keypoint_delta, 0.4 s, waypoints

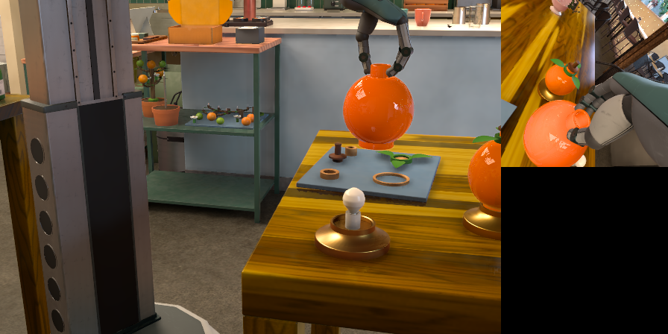R 219 143 1009, 0 100 0, 83 0 -55, 26, tips 15 25 125, 24 65 126, 7 66 125. Camera 409, 0 30 95, 100 1 0

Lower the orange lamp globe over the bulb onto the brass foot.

R458499406515499497484499505t503517495i499492498m500491497
